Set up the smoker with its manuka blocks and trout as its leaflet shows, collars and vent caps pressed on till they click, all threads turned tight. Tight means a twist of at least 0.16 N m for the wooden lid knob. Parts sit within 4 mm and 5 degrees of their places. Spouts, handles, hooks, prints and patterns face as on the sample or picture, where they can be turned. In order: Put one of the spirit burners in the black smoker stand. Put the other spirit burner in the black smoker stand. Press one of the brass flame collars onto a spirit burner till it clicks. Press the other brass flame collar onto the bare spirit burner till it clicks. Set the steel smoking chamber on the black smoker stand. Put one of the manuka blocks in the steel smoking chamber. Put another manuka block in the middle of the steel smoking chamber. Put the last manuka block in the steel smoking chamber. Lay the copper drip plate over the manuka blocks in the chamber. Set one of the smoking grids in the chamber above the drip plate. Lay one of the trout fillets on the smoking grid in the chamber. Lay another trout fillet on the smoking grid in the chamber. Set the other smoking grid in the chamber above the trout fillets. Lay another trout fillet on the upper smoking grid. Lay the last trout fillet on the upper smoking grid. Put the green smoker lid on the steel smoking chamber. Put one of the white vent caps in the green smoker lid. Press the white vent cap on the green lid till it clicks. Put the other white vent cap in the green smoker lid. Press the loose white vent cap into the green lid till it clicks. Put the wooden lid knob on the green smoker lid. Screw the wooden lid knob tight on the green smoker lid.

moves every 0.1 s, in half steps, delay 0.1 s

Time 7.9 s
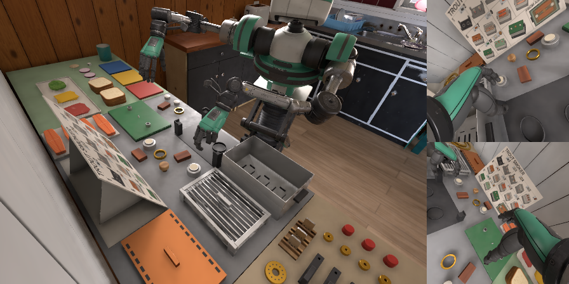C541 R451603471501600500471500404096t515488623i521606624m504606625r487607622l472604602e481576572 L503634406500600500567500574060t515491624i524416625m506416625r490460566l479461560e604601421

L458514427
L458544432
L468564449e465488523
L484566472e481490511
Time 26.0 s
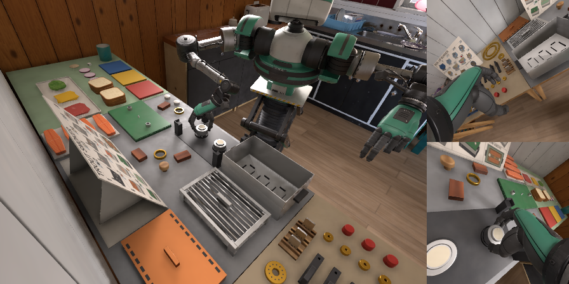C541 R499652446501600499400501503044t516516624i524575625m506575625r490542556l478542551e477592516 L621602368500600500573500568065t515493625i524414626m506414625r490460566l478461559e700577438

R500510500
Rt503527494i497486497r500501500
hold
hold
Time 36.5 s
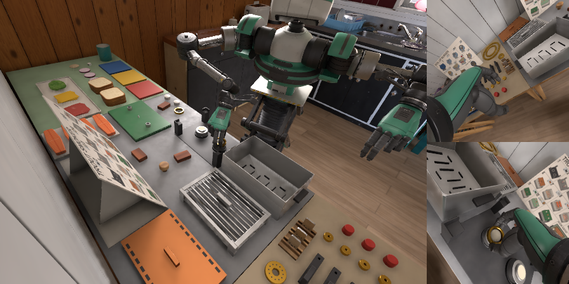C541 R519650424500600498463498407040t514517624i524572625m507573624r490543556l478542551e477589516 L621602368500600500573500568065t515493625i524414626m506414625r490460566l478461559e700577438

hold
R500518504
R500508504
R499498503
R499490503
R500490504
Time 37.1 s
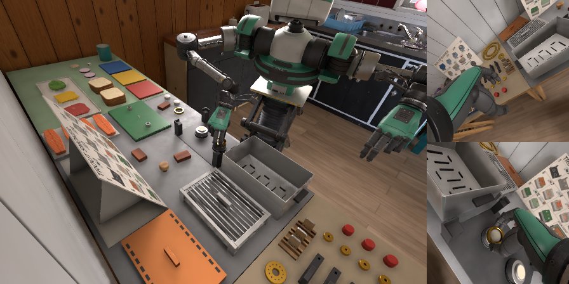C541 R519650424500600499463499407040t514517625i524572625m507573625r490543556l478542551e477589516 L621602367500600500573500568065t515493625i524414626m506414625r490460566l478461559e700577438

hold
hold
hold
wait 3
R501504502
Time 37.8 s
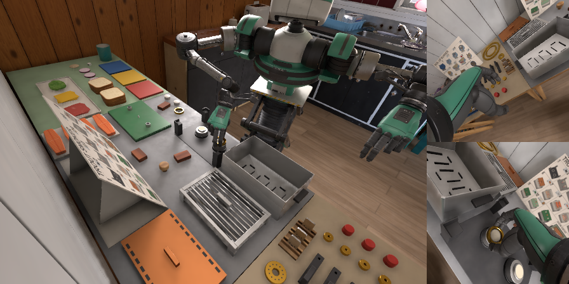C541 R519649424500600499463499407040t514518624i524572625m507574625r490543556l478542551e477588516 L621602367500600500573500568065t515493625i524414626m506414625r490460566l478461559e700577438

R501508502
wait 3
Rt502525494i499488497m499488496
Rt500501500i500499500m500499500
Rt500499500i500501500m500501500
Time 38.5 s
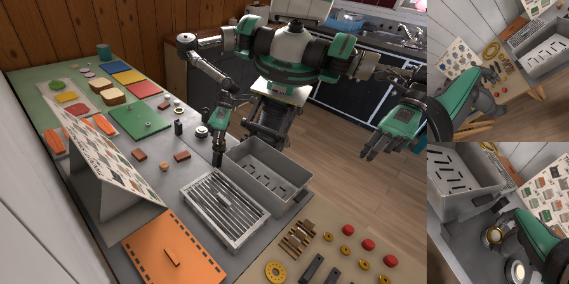C541 R519650424500600499463499407042t514517625i525573625m506575625r490543556l478542551e477589516 L621602368500600500573500568065t515493625i524414626m506414625r490460566l478461559e700577438

Rt500499500i499501500m500501500
Rt500499500i500502500m500501500
Rt500498500i500502500m500502500
Rt500493499i500508500m500508500r500499502l501498502
Rt501491500i499512500m500514500r500498506l500499503
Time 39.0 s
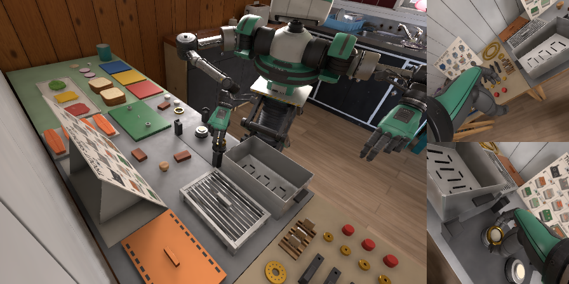C541 R519650425500600499463499407048t514514625i524576625m506578625r490543556l478542551e477589516 L621602368500600500573500568065t515493625i524414626m506414625r490460566l478461559e700577438

Rt501494500i499509500m500509500r500499505l501498505
Ri500503500m500502500l500499503
Rr500500502
Rt500501500m500498500r500500502l500500502
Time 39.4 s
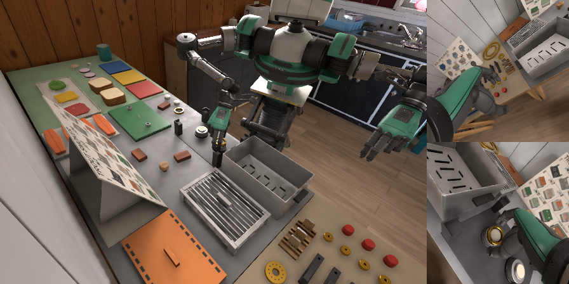C541 R519650425500600499463500407065t515507624i524586625m506587625r490541562l478540556e477589516 L621602368500600500573500568065t515493625i524414626m506414625r490460566l478461559e700577438

R499488503r500500502
R497466506r500500502
R483454523500498500500r500500502l500500502
R460458551500496500500
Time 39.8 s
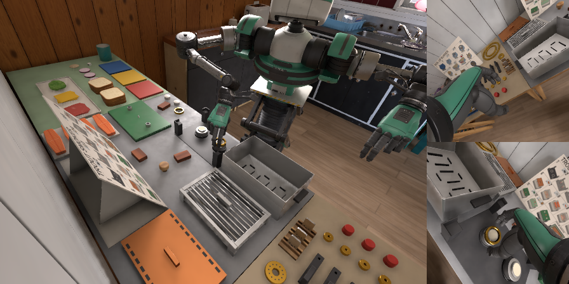C541 R517643428500600499464499407064t515507624i524586626m506586625r490541565l478540558e476587519 L621602367500600500573500568065t515493625i524414626m506414625r490460566l478461559e700577438

R443470574500494500500r500499501e478476602
R438480584500494500500r500499501l501499501e484478617
R437486587502494499500
R436486585502494499500
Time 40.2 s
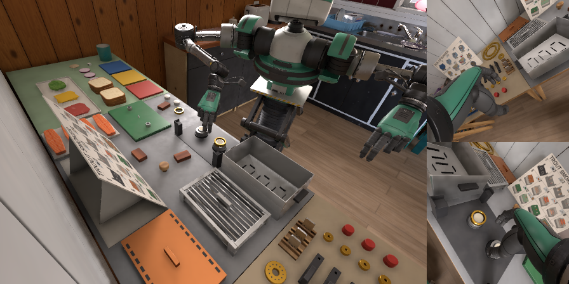C541 R505640443500600499467499406064t515507624i524586626m506586625r490540566l479539560e473583542 L621602368500600500573500568065t515493625i524414626m506414625r490460566l478461559e700577438

R436486585502492499500
R436486585502492499500
R436486585502494499500
R436486585500494500500
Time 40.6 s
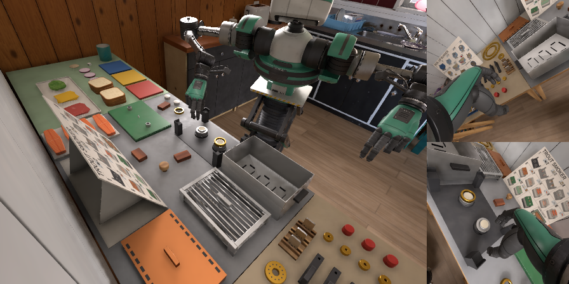C541 R491636461500600500472500404064t515507624i524586626m506586625r490540566l479539560e478581568 L621602368500600500573500568065t515493625i524414626m506414625r490460566l478461559e700577438

R438486584500494500500
R436486585502494499500
R435492583502494499500e557500576
R437504582500492500500e556504562
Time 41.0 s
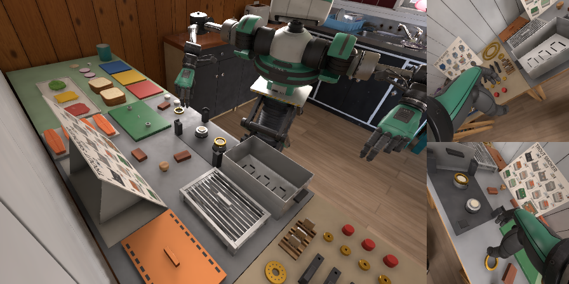C541 R478634479500600500476500403064t515507624i524586626m506586625r490540566l479539560e490579587 L621602368500600500573500568065t515493625i524414626m506414625r490460566l478461559e700577438

R448532569e544504544
R463564549502496499500
R478578526
R492568509
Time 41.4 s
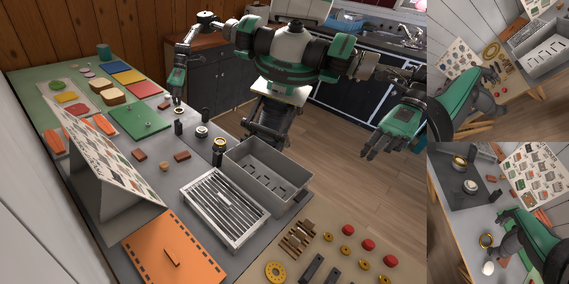C541 R470645490501600500479500402064t515507624i524586626m506586625r490540566l479539560e496579593 L621602368500600500573500568065t515493625i524414626m506414625r490460566l478461559e700577438

R499544503
hold
hold
R502498499
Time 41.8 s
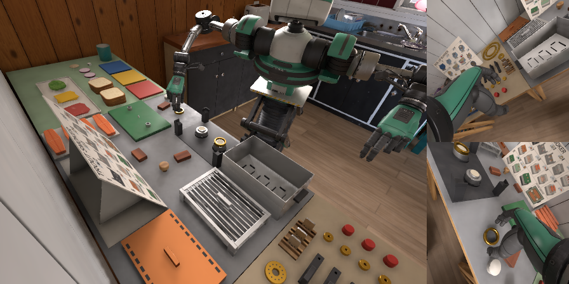C541 R469651490501600500479500402064t515507624i524586626m506586625r490540566l479539560e495579592 L621602368500600500573500568065t515493625i524414626m506414625r490460566l478461559e700577438

hold
hold
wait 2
R496506500498498501500
R493512500
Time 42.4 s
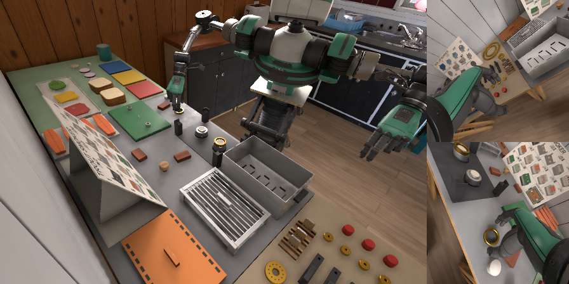C541 R469651490500600499480500402064t515507624i524586626m506586625r490540566l479539560e495579592 L621602368500600500573500568065t515493625i524414626m506414625r490460566l478461559e700577438

R496514500
R499514498
R500520500
R501524502
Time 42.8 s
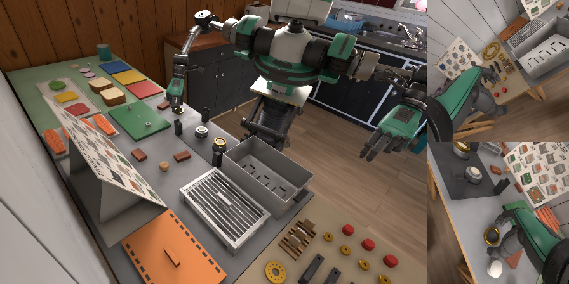C541 R469655490500600499480499402064t515507624i524586626m506586625r490540566l479539560e494579591 L621602368500600500573500568065t515493625i524414626m506414625r490460566l478461559e700577438

R501516502
R500506500
hold
hold
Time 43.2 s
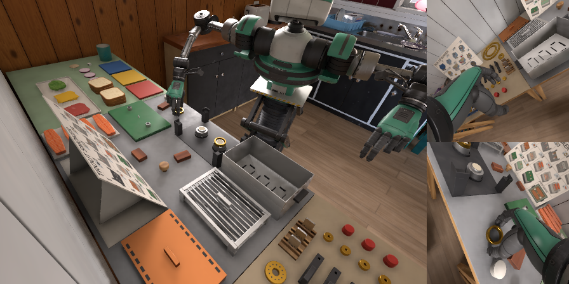C541 R469657490500600499480500402064t515507624i524586626m506586625r490540566l479539560e493579590 L621602368500600500573500568065t515493625i524414626m506414625r490460566l478461559e700577438

Rt500502500i500497500m500497500
Rt500505500i500495500m500495500
Rm500495500
Rt500504500i500495500m500495500
Rt500504500i500495500m500495500
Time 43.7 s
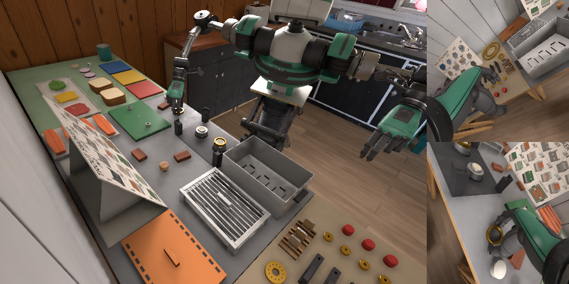C541 R469657490500600499480500402054t515512624i524581626m506581625r490540566l479539560e493579590 L621602368500600500573500568065t515493625i524414626m506414625r490460566l478461559e700577438

Rt500504500i500495500m500495500
Rt500504500i500495500m500495500
Rt500504500i500495500m500495500
Rt499500500i500499500m500499500
Rt500509499i499496499m500497499r500500499l500500499
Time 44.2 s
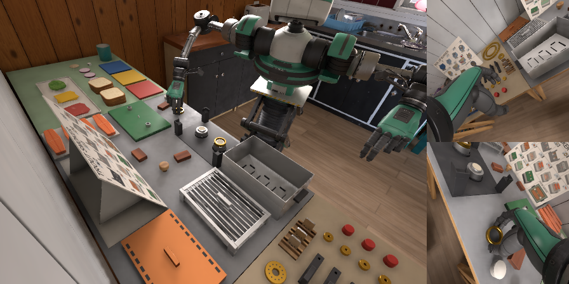C541 R469657490500600499480500402045t515515625i524575626m506575626r490540566l479539560e493579590 L621602368500600500573500568065t515493625i524414626m506414625r490460566l478461559e700577438

Rt501518497i499493499m500493498r500500497l500500497
Rt502525495i499489498m500490497l501500497
R501496497t502523495m500489497r500500497l501501497
R507480489500498500500t502524495i498487497m499487496r500500497l501501497
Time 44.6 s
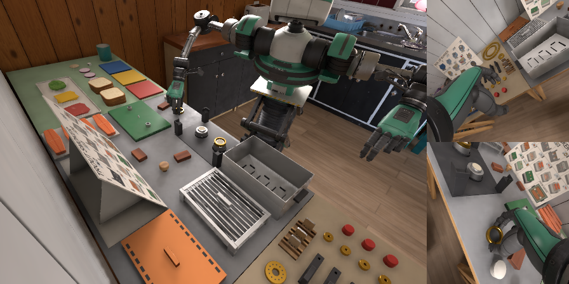C541 R469657490500600499480500402043t515517624i524574625m506575625r490540563l479539557e493579590 L621602368500600500573500568065t515493625i524414626m506414625r490460566l478461559e700577438

R519464473
R538462446500494500500r500500497l500500498
R553468424500490500500
R562472411500490500500r500501497l500500498
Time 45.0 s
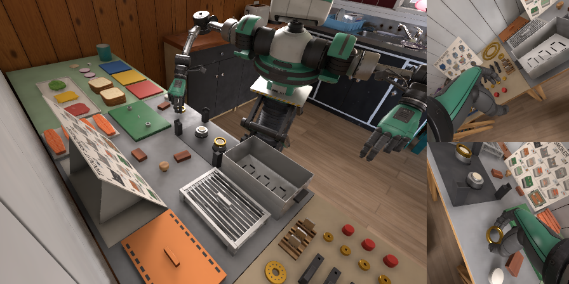C541 R474650482500600499483499401042t515517624i523574625m506574625r490540560l479540554e489580585 L621602368500600500573500568065t515493625i524414626m506414625r490460566l478461559e700577438

R563472409500490500500
R566470409500490500500
R564470410498490501500r500501498l500501499
R564472410498490501500e460500403
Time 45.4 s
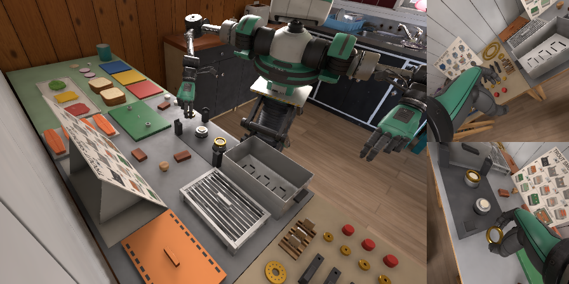C541 R488645463501600500491500400042t515517624i523574625m505574625r490541558l479540552e479582568 L621602368500600500573500568065t515493625i524414626m506414625r490460566l478461559e700577438

R560476415500490500500
R544494436500492500500r499501499l500501499
R527514463
R510514485498498501500
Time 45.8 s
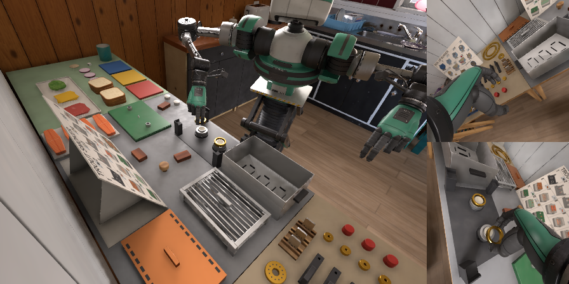C541 R499642447500600500497500400042t515517624i523574625m505574625r490542556l478541551e474582552 L621602367500600500573500568065t515493625i524414626m506414625r490460566l478461559e700577438

hold
hold
R501500502
hold
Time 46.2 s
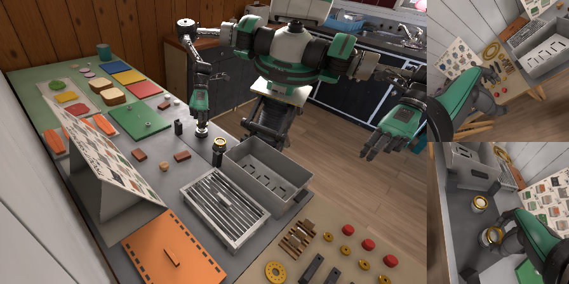C541 R499643446500600499498499400042t515517624i523574625m505574625r490542556l478542551e474582551 L621602368500600500573500568065t515493625i524414626m506414625r490460566l478461559e700577438

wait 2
R500508500
R499518498
R499522498
R499520498
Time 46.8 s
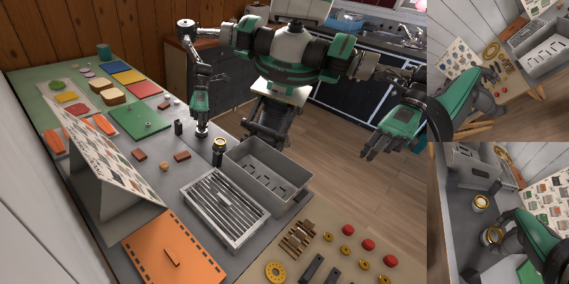C541 R499646446500600499498499400042t515517624i523574625m505574625r490542556l478542551e474583550 L621602368500600500573500568065t515493625i524414626m506414625r490460566l478461559e700577438

R500518500
R500516500
R501510502
hold
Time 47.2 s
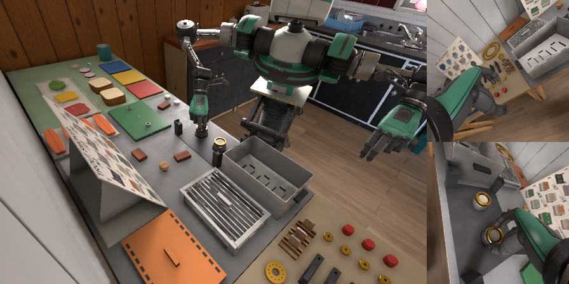C541 R499649446500600499498499400042t515517624i523574625m505574625r490542556l478542551e473584550 L621602368500600500573500568065t515493625i524414626m506414625r490460566l478461559e700577438

hold
R500504500
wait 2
Rt502536489i499482496m500483495
Rt503544484i498477494m500479493r500501500
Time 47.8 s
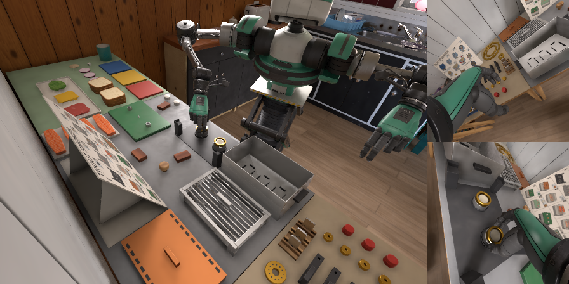C541 R499649446500600499497499400041t515517624i524573625m506574625r490542556l478542551e473584550 L621602368500600500573500568065t515493625i524414626m506414625r490460566l478461559e700577438

R501506502t504545483m500478492
R501508502i497477494m500477492
R501514502
R500520500
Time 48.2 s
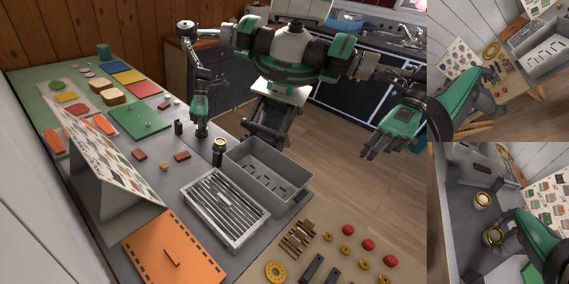C541 R499649446500600499497499400041t514518624i524573625m506574625r490543556l478542551e473584550 L621602368500600500573500568065t515493625i524414626m506414625r490460566l478461559e700577438

R498528501
R499532503
hold
hold
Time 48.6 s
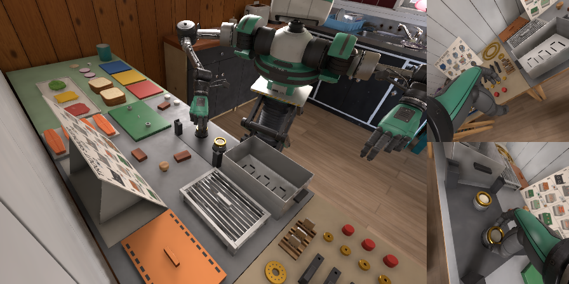C541 R500650445499600497498497400040t515517624i524571625m506573624r490543556l478542551e474584549 L621602368500600500573500568065t515493625i524414626m506414625r490460566l478461559e700577438

R498528504
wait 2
R498518504
R499508505
R498500504
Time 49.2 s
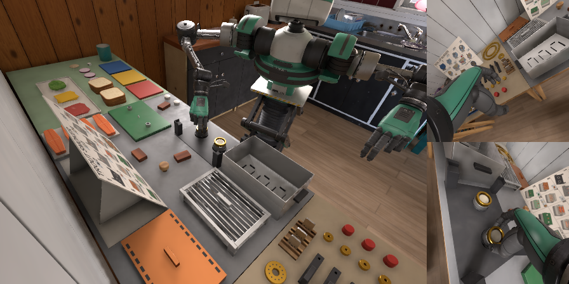C541 R499650446500600498498498400040t515517624i524571625m506573624r490543556l478542551e473584550 L621602368500600500573500568065t515493625i524414626m506414625r490460566l478461559e700577438

R498492504
R499492503
R501494502t505542485i497479494m499479493
Rt505543484m499478491
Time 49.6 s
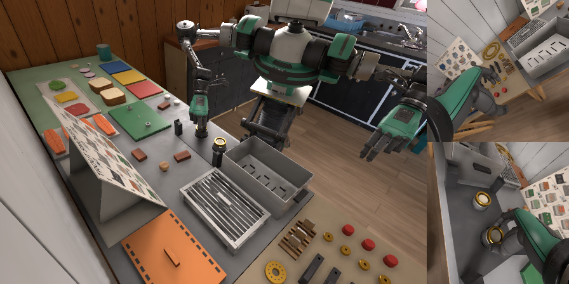C541 R499649446500600499498499400040t514517624i524572625m506574625r490543556l478542551e474584550 L621602367500600500573500568065t515493625i524414626m506414625r490460566l478461559e700577438

Rt506545483i497478493m499477491
hold
hold
hold
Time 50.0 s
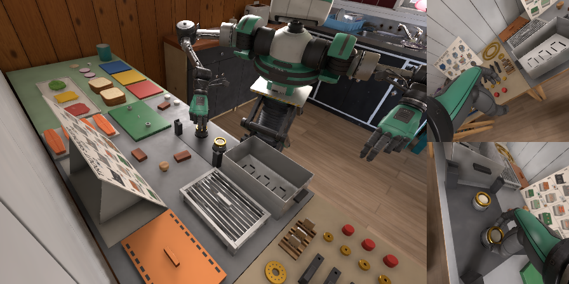C541 R499649446500600499498499400040t515517624i524572625m506574625r490543556l478542551e474584550 L621602367500600500573500568065t515493625i524414626m506414625r490460566l478461559e700577438

R501502502
R501506502
R501506502
hold
R499502503
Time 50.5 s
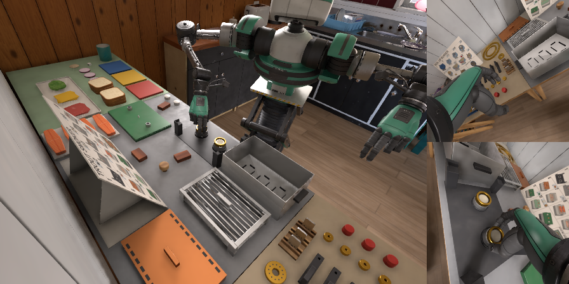C541 R499650446500600499498499400040t515517624i524572625m506573625r490543556l478542551e474584550 L621602368500600500573500568065t515493625i524414626m506414625r490460566l478461559e700577438

hold
Rt503535489i498483495m500483494 Lt500498500i499502500m500503500
Rt501512498i499494499m500494499 Lt500492500i499508500m500508500
Rt500499500i500501500m500501500 Lt500489500i500511500m500512500
Rt500499500i500501500 Lt500489500i500511500m500512500
Rt500499500i500501500m500501500 Lt500490500i500505500m500505500
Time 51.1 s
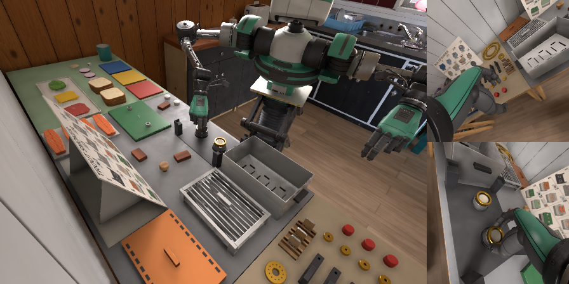C541 R499650446500600499498499400044t515515624i524574625m506575625r490543556l478542551e474584550 L621602368500600500573500568047t515485625i524423626m506423626r490460566l478461559e700577438

Rt500499500i500502500m500502500 Lt500497500i500506500m500505500
Rt500495500i499505500m500505500r500499501l500499501 Lt500497500
Rt500491500i499512500m500512500r500499502 Lt500496499i500503499m500503499
Rt500493500i500510500m500510500r500498506l501498505 Lt502480495i499510498m500509497r500499498l501500498
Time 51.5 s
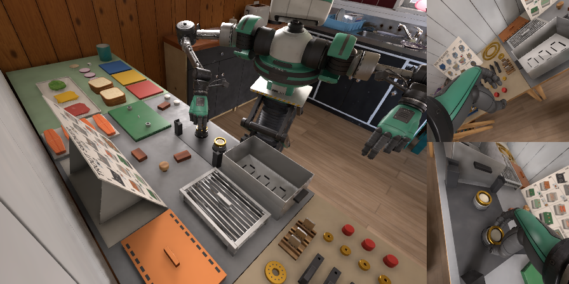C541 R499650446500600499497499400052t515512625i524578626m506579625r490542556l478541551e474584550 L621602368500600500573500568034t515478625i524430626m506430625r490460566l478461559e700577438

Rt500497500i500505500m500504500r500499504l501499504 Lt500498500i500502500m500501500r500500501l501500500
R500496500 L498502501t501489498i499506499m500506499r500500499l500500499
R502476499t500501500r500498503l501499503 L483512507t499509502i501495501m500496502r500500501l500500501
R503452494500502500500r500498503 L467524514
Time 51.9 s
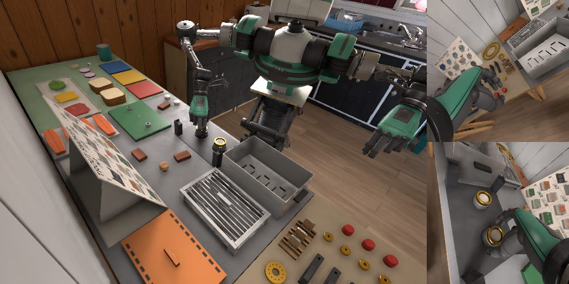C541 R499650446500600499498499400064t515507625i524585626m506586625r490541561l478540555e474584550 L621602368500600500573500568017t516467623i523436625m506435624r491460565l479461559e699577438

R510436473500510500500t500501500r500499503 L447538524
R521432449500518500500l500500502e494478441 L432548530500502500500
R532446424500526500500r500501501 L424554532t500501500
R541466410500530500500r500501501 L421554531
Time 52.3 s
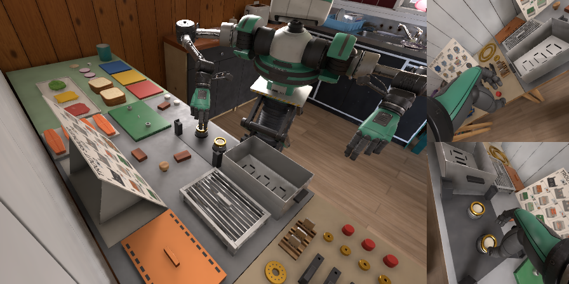C541 R502637439500600499489499401063t515508624i524585626m506586625r490539565l479538559e473580539 L609611373500600500574500568030t515476624i524431626m506431626r490460566l479461559e696579434

R544478403500532500500r500501501 L422556533e468512465
R546478402500534500500 L422554533e463512464
R544476403500534500500r500500501 L425550534500502500500
R544478403500532500500e546486384 L428550532
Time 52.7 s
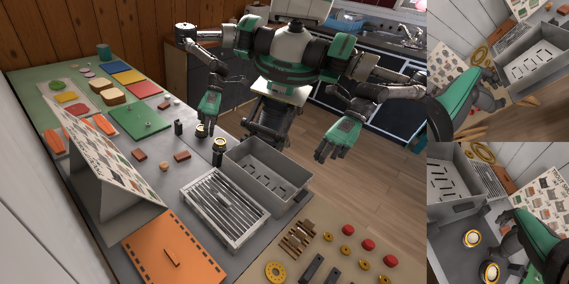C541 R512632419501600500466500406062t515508624i524585626m506586625r490540566l479539559e477579513 L592622380501600500574499567030t515476624i524431626m506431626r490460566l479461559e689582426

R544478403498532501500e559484386 L445540525
R544478403498534501500e569486391 L462530517
R545478405498534501500 L480514509
R544478403498532501500
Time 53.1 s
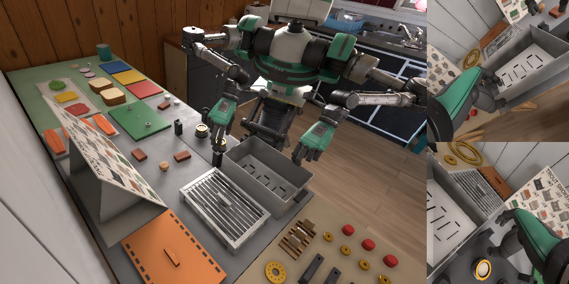C541 R522627396501600500441501419062t515508624i524585626m506586625r490540566l479539559e492576490 L581630385501600500574499567030t515476624i524431626m506431626r490460566l479461559e683585422

R543486406498532501500
R540498413500530500500
R525520444500518500500
R509536476498506501500
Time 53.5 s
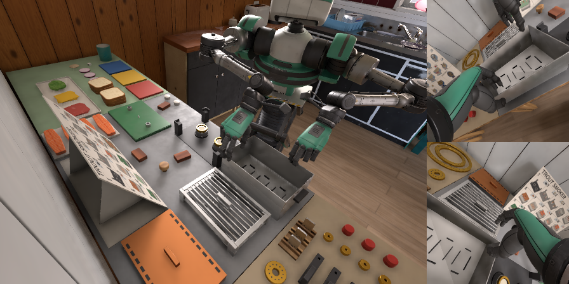C541 R530626379502600501427502432062t515508624i524585626m506586625r490540566l479539559e512577474 L582630385501600500574499567030t515476624i524431626m506431626r490460566l479461559e683585422

R498530497498502501500
hold
hold
hold
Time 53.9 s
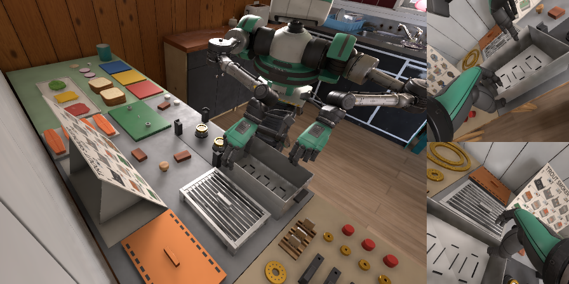C541 R530630378501600500426501433062t515508624i524585626m506586625r490540566l479539559e512579474 L581630385501600500574499567030t515476624i524431626m506431626r490460566l479461559e683585422

hold
hold
R498500501
hold
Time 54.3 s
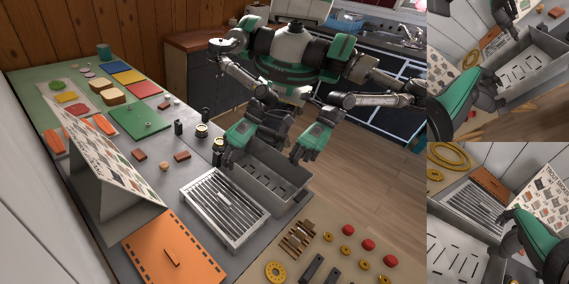C541 R530630378501600500426501433062t515508624i524585626m506586625r490540566l479539559e512579474 L581630385501600500574499567030t515476624i524431626m506431626r490460566l479461559e683585422

hold
hold
R503514501e502500499 L500514500
R505530501e503506498 L502530499
R504540500 L502540499
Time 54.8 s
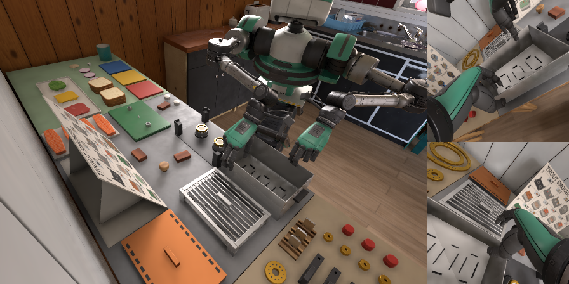C541 R530632378501600500426501433062t515508624i524585626m506586625r490540566l479539559e513579474 L581632385501600500574499567030t515476624i524431626m506431626r490460566l479461559e683586422

R500542500 L501542497
R498540501 L500538500
R498536501 L498532501
R500522500 L498520501
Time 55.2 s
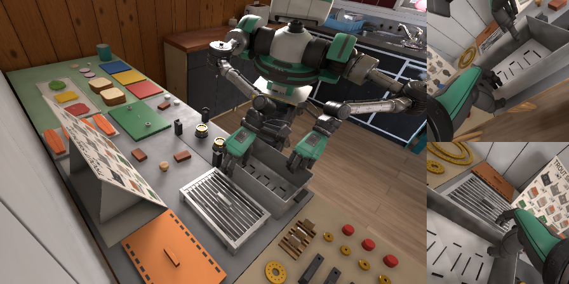C541 R530641378501600500426501433062t515508624i524585626m506586625r490540566l479539559e513584473 L582641384501600500574499567030t515476624i524431626m506431626r490460566l479461559e683588422

hold
hold
Rt500502500i500498500m500497500 Lt500498501i500503500m500504500
Rt500505500i500496500m500495500 Lt500496501i500506500m500506500
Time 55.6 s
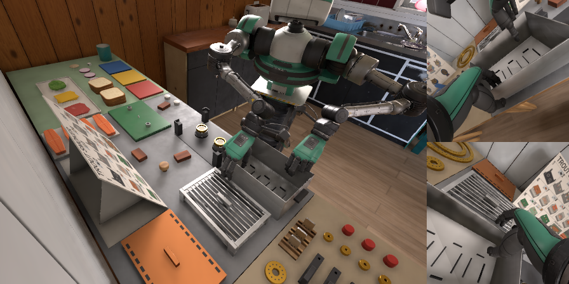C541 R530643378501600500426501433060t515509625i524584626m506584625r490540566l479539559e513584473 L581642384501600500574499567027t515475625i524432626m506433626r490460566l479461559e683588422

Ri500496500m500495500 Lt500495500m500506500
Rt500504500i500495500m500495500 Lt500493500i500506500m500506500
Rt500504500i500495500m500495500 Lt500494500i500506500m500506500
Rt500504500i500495500m500495500 Lt500495500i500506500m500506500
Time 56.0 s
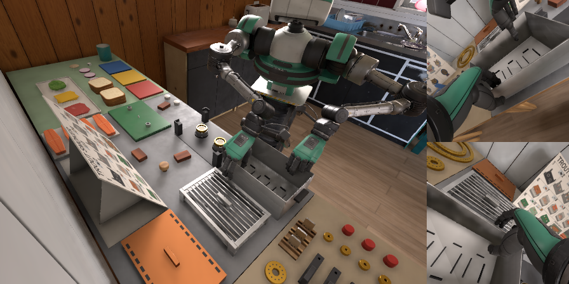C541 R530643378501600500426501433050t515514625i524579626m506578625r490540566l479539559e513584473 L581642384501600500574499567014t515468625i524439626m506440626r490460566l479461559e683588422

Rt500504500i500495500m500495500 Lt500494500i499506500m500506500
Rt500504500i500495500m500495500 Lt500494499i499506499m500506499
Rt500504500i500494500m500495500 Lt500494499i500506499m500506499
Rt500504500i500494500m500495500 Lt500495500i500505500m500501500
